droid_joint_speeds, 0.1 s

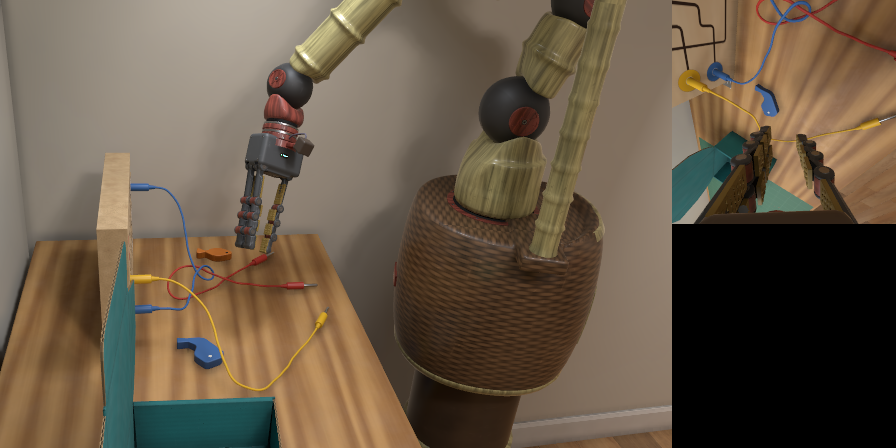R joints -8 -21 75 88 51 41 15, 464 207 178, 7 52 -85, -71 -57 -41, 32. Torso joints 271. Camera 302 1241 734, 2 -90 -44, -99 -8 10

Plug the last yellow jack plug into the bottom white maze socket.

[-0.28, 0.12, -0.41, 0.43, -0.64, -0.29, 1.24, 0.76, 0.000]
